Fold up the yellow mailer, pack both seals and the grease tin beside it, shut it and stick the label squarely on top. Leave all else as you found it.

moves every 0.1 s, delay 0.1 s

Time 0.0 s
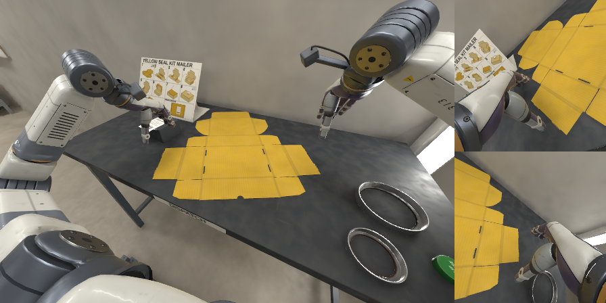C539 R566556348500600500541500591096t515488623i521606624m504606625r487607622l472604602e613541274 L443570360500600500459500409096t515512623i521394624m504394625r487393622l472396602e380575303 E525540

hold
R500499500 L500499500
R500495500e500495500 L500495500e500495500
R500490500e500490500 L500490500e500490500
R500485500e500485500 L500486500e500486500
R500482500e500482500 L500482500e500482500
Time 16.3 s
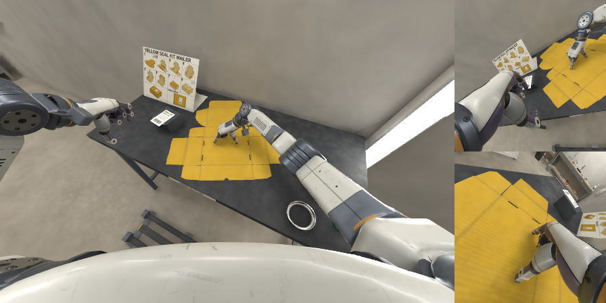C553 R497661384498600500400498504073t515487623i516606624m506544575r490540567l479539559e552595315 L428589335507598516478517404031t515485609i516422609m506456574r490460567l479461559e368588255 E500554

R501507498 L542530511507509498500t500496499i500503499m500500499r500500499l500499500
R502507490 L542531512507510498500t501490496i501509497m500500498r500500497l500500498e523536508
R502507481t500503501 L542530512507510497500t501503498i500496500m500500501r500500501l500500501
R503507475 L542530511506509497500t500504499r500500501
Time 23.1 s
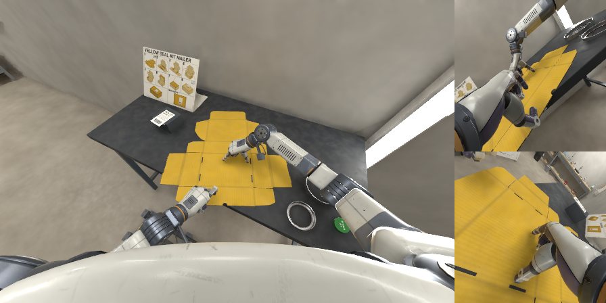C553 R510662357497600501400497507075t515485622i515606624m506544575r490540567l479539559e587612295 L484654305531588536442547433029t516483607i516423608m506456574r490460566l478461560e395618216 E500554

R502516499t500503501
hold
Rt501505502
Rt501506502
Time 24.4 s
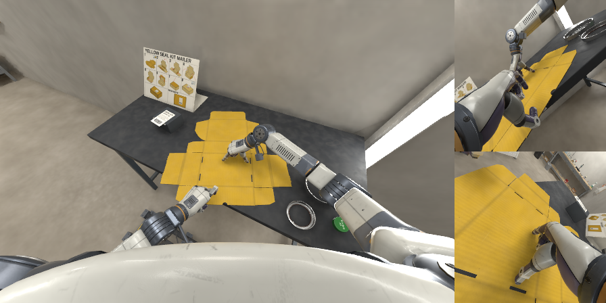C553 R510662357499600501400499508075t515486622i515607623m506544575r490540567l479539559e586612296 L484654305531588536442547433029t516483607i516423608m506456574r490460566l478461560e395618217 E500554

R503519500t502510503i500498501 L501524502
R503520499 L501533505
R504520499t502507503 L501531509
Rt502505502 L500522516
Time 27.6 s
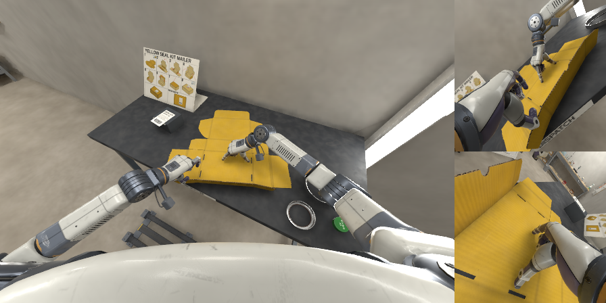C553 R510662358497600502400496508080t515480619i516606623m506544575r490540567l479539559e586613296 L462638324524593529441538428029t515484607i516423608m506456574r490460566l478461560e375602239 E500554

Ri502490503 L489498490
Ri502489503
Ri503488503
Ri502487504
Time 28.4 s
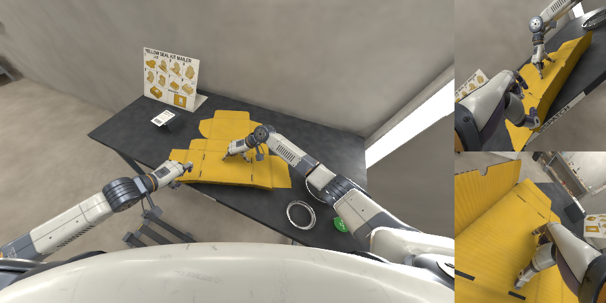C553 R509662358496600502400496508080t514479618i515604624m506544575r490540567l479539559e586613296 L460637321524593529441537428029t516484607i516423608m506456574r490460566l478461560e372597236 E500554

hold
L500501502
Ri503487503
hold
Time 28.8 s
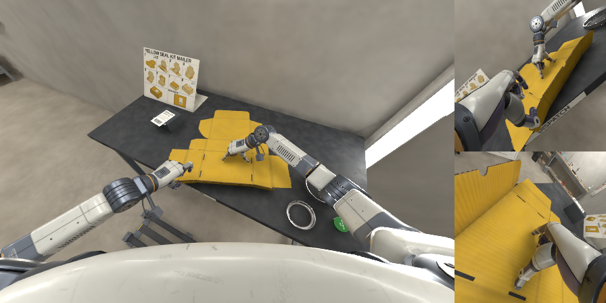C553 R509662358495600502400495508080t514479617i515604624m506544575r490540567l479539559e586613295 L459637321523593530442538428029t516484607i516423608m506456574r490460566l478461560e372598236 E500554

hold
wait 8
L501503503500501500500
R505521497 L500515506500503500500
R505523497 L499528509499505500500
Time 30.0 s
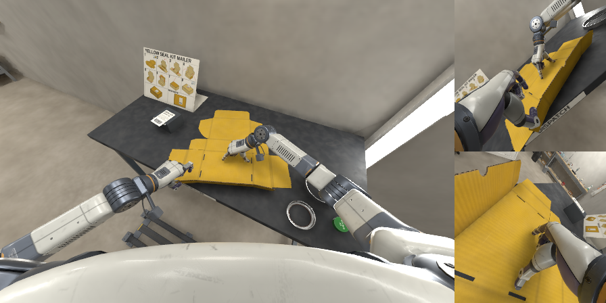C553 R509662358495600502400495508080t514479617i515604624m506544575r490540567l479539559e586613295 L460640321524593529441538429029t516484607i516423608m506456574r490460566l478461560e372598236 E500554

L499536508499504500500
L500536507500503500500
L499520513500507500500
Rt503506503 L497502522500513500500e487476540
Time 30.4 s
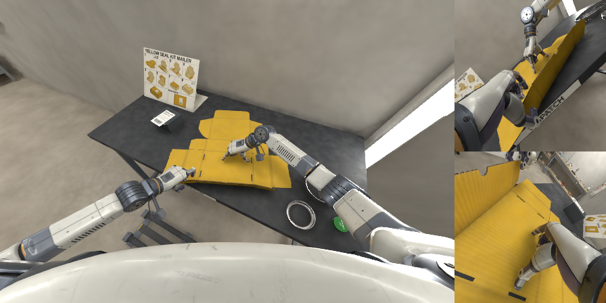C553 R509662358495600502400495508081t514478617i515604624m506544575r490540567l479539559e586613296 L460652323526593527437538432029t516484607i516423608m506456574r490460566l478461560e373600239 E500554

L498492527500515500500e489472545
L503491526499514500500e496481539
L509491525499515501500e504496531
L518491522500518500500e513512527
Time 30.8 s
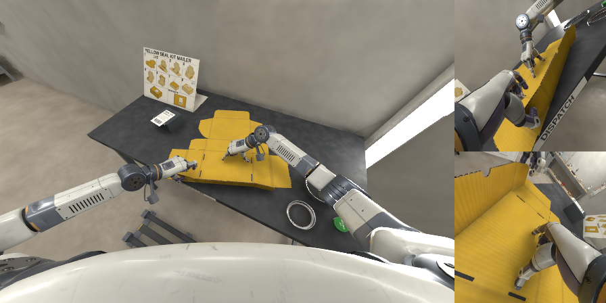C553 R509662358494600502400494507080t515479617i515604624m506544575r490540567l479539559e586613295 L460649332530593522424537447029t516484607i516423608m506456574r490460566l478461560e369590255 E500554

L525491519500519499500t500499499e519520527
L530496516500519500500
L534502513499519500500
L537509508499519500500
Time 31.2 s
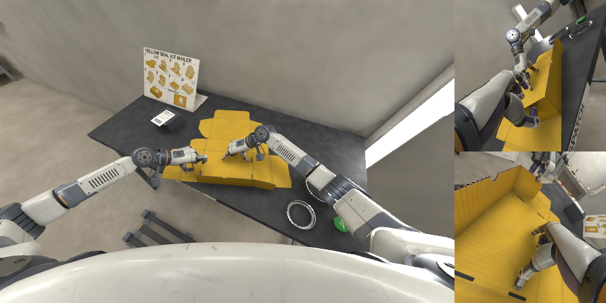C553 R509662358495600502400494508080t515479617i515604624m506544575r490540567l479539559e586613296 L471646339535593513412538470029t516484607i516423608m506456574r490460566l478461560e376597267 E500554

L537515502500518500500
L533520495500517500500
L527520490500515500500
L519517486499513500500
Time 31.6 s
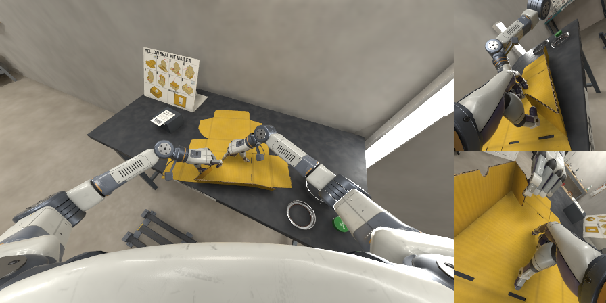C553 R509662358495600502400494508080t515479617i515604624m506544575r490540567l479539559e586613295 L486653336538593502408538497028t516483607i516423608m506456574r490460566l478461560e391608279 E500554

L512513486499510500500
L507509489500506501500
L502498495500502500500
L493476507499495500500e487486500
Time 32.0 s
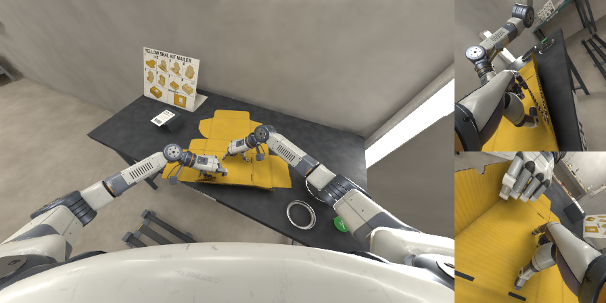C553 R509662358495600502400494508080t515479617i515604624m506544575r490540567l479539559e586613296 L490655331538593498408538506028t516483606i516423608m506456574r490460566l478461560e393609280 E500554

L485459517499490500500e479477501
L482453522500488500500
L480460526499489501500
L476474535499492502500
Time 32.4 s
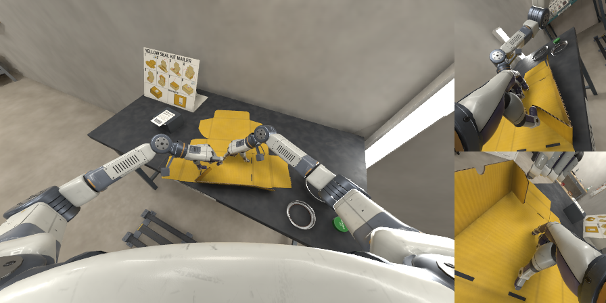C553 R509662358495600502400494508080t515479617i515604624m506544575r490540567l479539559e586613296 L482637338537593504407537491028t516483606i516423608m506456574r490460566l478461560e385600280 E500554

L473492543499495503500
L472508547499498504500
L473518548499500505500
L473521549500501505500
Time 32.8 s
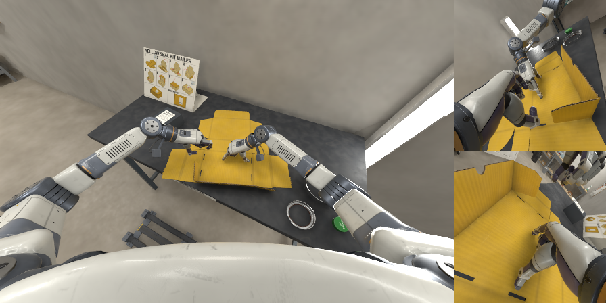C553 R509662358495600502400494508080t515479617i515604624m506544575r490540567l479539559e586613296 L470638356532595504406532487028t516483606i516423608m506456574r490460566l478461560e388598287 E500554

L474522548500501505500
L474522547499501505500e523494528
L474522547499501506500
L475523545500501506500
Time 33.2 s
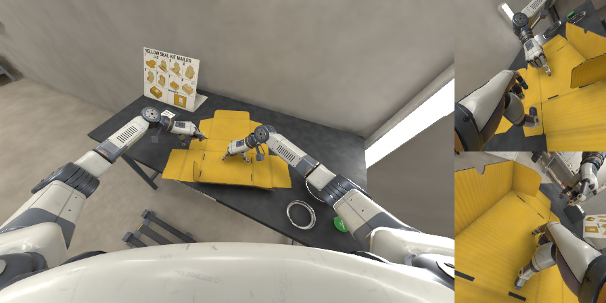C553 R509662358495600502400494508080t515479617i515604624m506544575r490540567l479539559e586613296 L460645372526596503404527489028t516483606i516423608m506456574r490460566l478461560e396598295 E500554

L478528539500501505500
L486537527
L495544516
L501537508500500502500
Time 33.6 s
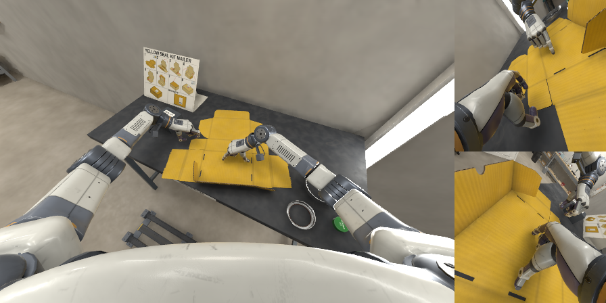C553 R509662358495600502400494507080t515479617i515604624m506544575r490540567l479539559e586613295 L452657385522597503403522490028t516483606i516423608m506456574r490460566l478461560e411595307 E500554

L504522504
L507510503
L511505502
L510504501
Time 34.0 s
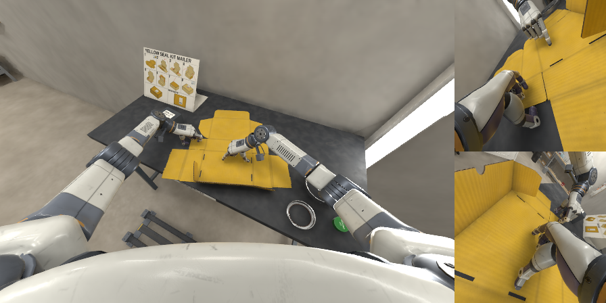C553 R509662358495600502400494508080t515479617i515604624m506544575r490540567l479539559e586613296 L455664386521598503403521490028t516483606i516423608m506456574r490460566l478461560e421596311 E500554

L505504502499500500500t500501500
hold
Lt501500500
hold
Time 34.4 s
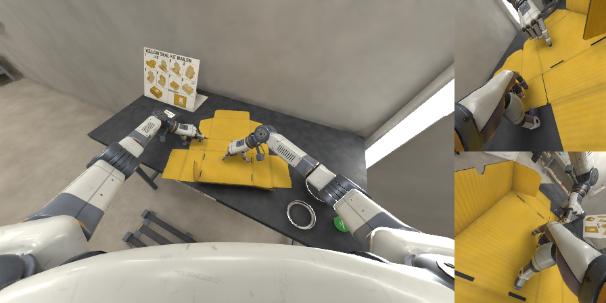C553 R509662358495600502400494508080t515479617i515604624m506544575r490540567l479539559e586613296 L456664386520598503403520490030t516484607i516423608m506456574r490460566l478461560e421596311 E500554

L503505502t501499500
hold
hold
hold
Lt501498499
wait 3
L505501502
L506498502
Rt502506503 L507495502
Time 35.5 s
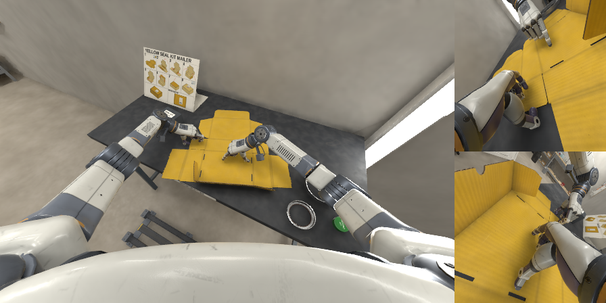C553 R509662358494600502400494507080t515479617i515604624m506544575r490540567l479539559e586613295 L456663386520598503403520490030t516484607i516423608m506456574r490460566l478461560e420596310 E500554

L507492502
L508490502t501497499
L508490502
Ri502488503 L510489502t502496498
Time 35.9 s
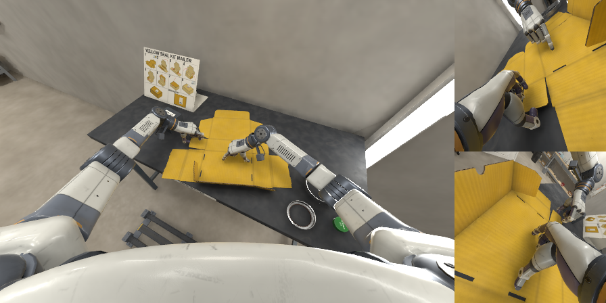C553 R509662358494600502400494508080t515479617i515604624m506544575r490540567l479539559e587613295 L457659386520598503403520490030t516485607i516423608m506456574r490460566l478461560e417596309 E500554

L512488502
L514487502e492496498
L513488501
L503491502
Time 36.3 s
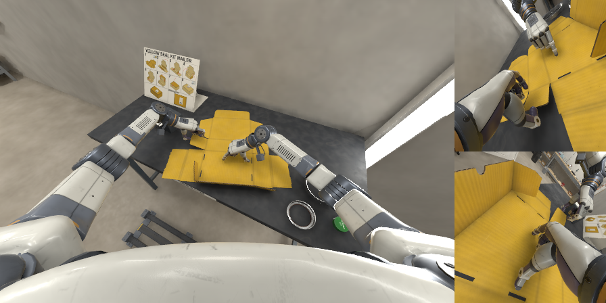C553 R509662358494600502400494507080t514479617i515604624m506544575r490540567l479539559e587613296 L459652386520598503403520490028t517483606i516423608m506456574r490460566l478461560e413594309 E500554

L490497503t500498499
L482515504t499500500
L483533504t499502501
Rt502505503 L492536503t499503501
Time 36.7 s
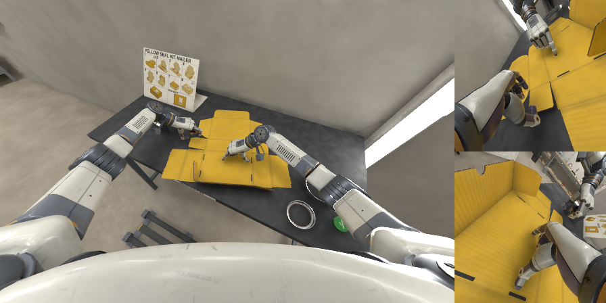C553 R509662358495600502400495507080t514479617i515604624m506544575r490540567l479539559e586613296 L454657386521598502403521490027t516481606i516423608m506456574r490460566l478461560e415594310 E500554

L501527504
L510516503
L517506502
L519497501
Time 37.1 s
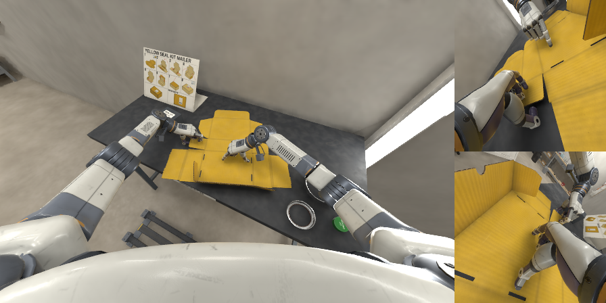C553 R509662358495600502400495507080t514479617i515604624m506544575r490540567l479539559e586613296 L457664386521598502403521490029t516483607i516423608m506456574r490460566l478461560e420596311 E500554

L521490501
L521481501
L523473501e485495497
L528473500
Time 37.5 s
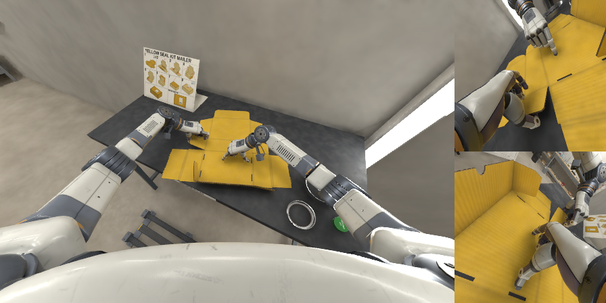C553 R509662358495600502400494507080t514479617i515604624m506544575r490540567l479539559e586613296 L466655385520598503403521490029t516484607i516423608m506456574r490460566l478461560e416596309 E500554

Ri503487503 L535479500
L539490500
L541499500
L539510500
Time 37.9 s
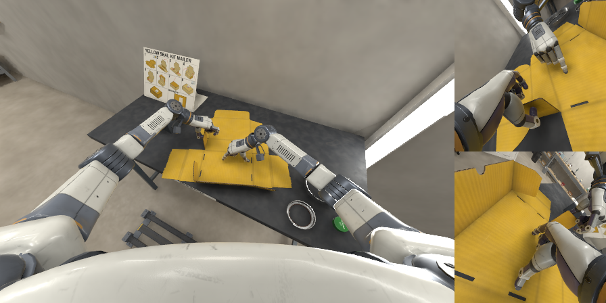C553 R509662358495600502400494508081t514479617i515604624m506544575r490540567l479539559e586613296 L479649384520598503403521490029t516484607i516423608m506456574r490460566l478461560e417595310 E500554

L533517500t500499500
L520514501
L508507502
Rt503505503
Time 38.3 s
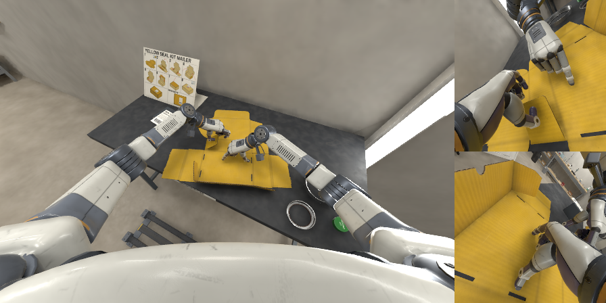C553 R509662358495600502400494508081t514479617i515604624m506544575r490540567l479539559e586613296 L490653383521598502403521490028t516483607i516423608m506456574r490460566l478461560e424598311 E500554

hold
L500503503
hold
L500504503
L500504504t501501500
hold
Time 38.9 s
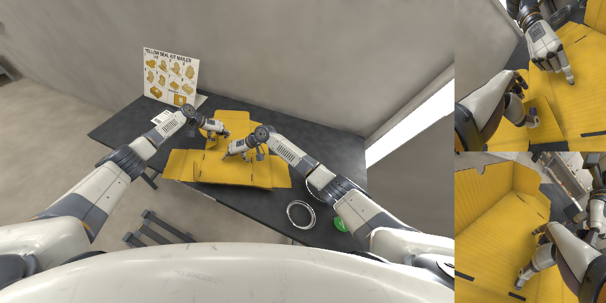C553 R509662358494600502400494508081t515478617i515604624m506544575r490540567l479539559e586613296 L490653383521598502403521490028t516483607i516423608m506456574r490460566l478461560e425598311 E500554

hold
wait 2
L507512502
L513521502
L513522501t499500500
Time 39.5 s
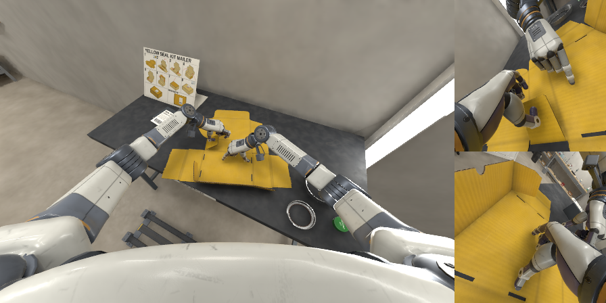C553 R509662358495600502400494507081t515478617i515604624m506544575r490540567l479539559e586613296 L491655384521598503403521490029t517484607i516423608m506456574r490460566l478461560e426598311 E500554

L507513502
L499490503
Rt502506503 L493466504e477487502
L488452504e471482503
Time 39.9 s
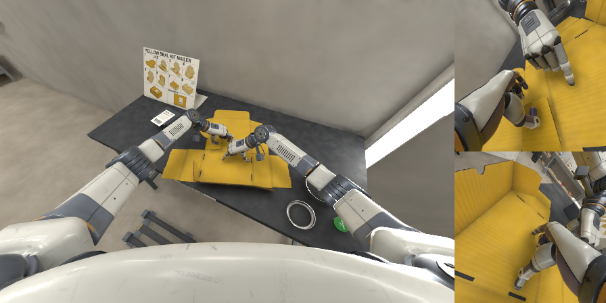C553 R509662358494600502400494507081t515478617i515604624m506544575r490540567l479539559e586613295 L494655383521598503403521490029t516484607i516423608m506456574r490460566l478461560e426597311 E500554

L485454504e473482502
L474464505
L463476506
L454489506
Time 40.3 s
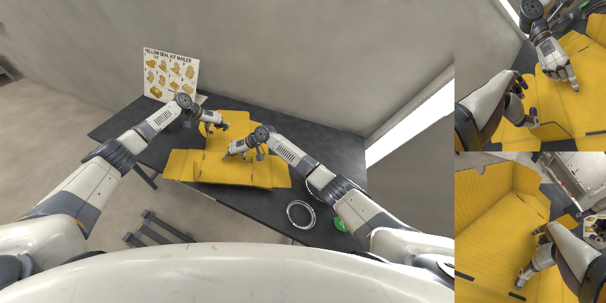C553 R509662358494600502400494508081t514479617i515604624m506544575r490540567l479539559e586613296 L487639384520598503403520490029t516484607i516423608m506456574r490460566l478461560e417592312 E500554

L450499503
L450507497
L453511491e471501483
L456515482499501500500e468502478
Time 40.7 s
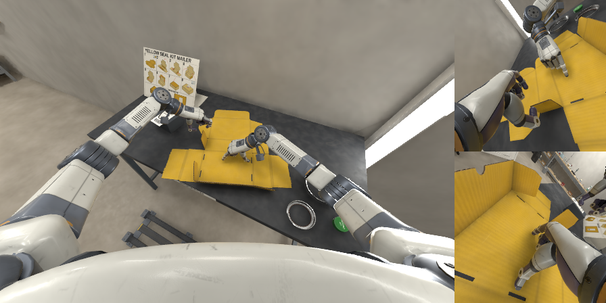C553 R509662358495600502400494508081t514479617i515604624m506544575r490540567l479539559e586613295 L466636383521598503403521490029t516484607i516423608m506456574r490460566l478461560e407591307 E500554

L459517476
L462518473499501500500
L463518472499501500500
L464518471500502500500
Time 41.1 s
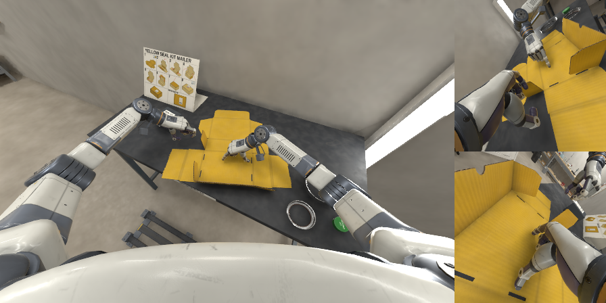C553 R509662358495600502400494508081t514479617i515604624m506544575r490540567l479539559e586613296 L447642371521598502403521491029t516484607i516423608m506456574r490460566l478461560e390593293 E500554

L464519471
L465523472499501500500
L468527475
L480537484499501500500
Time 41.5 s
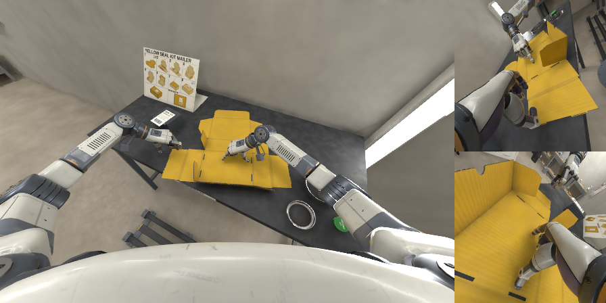C553 R509662358495600502400494508081t514479617i515604624m506544575r490540567l479539559e586613296 L433649359521598503402521493029t516484607i516423608m506456574r490460566l478461560e383594283 E500554

L492544493e506511497
L502534499
L505518502
L509507502
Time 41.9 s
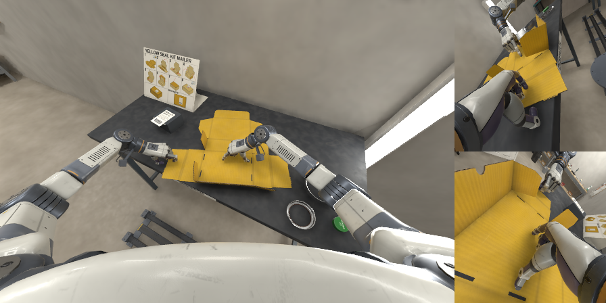C553 R509662358495600502400494508081t515479617i515604624m506544575r490540567l479539559e586613295 L428664353521598502403521494029t516483607i516423608m506456574r490460566l478461560e383598279 E500554

L513507501
R505523497 L511506501t501500500
hold
hold
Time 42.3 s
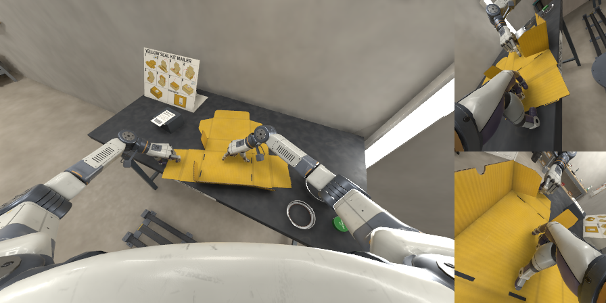C553 R509663358495600502400494508080t514479617i515604624m506544575r490540567l479539559e586613296 L431664354520598503402520493029t515484607i516423608m506456574r490460566l478461560e383599280 E500554

Lt502500500
hold
hold
Rt503505503
hold
Lt503500500
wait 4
Ri504487503 L505503501
L507500501t503499500
L507496501
